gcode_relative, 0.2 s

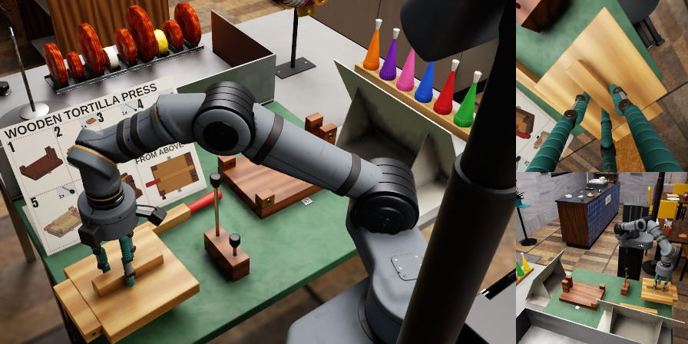R 518 287 109, 0 -1 -100, -100 -6 0, 44. Base. Camera -216 499 993, 61 -45 -65, -58 -82 2

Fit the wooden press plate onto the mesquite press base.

G91 G1 X12.8 Y-0.2 Z5.8 A0.0 B0.0 C0.0 S35.3
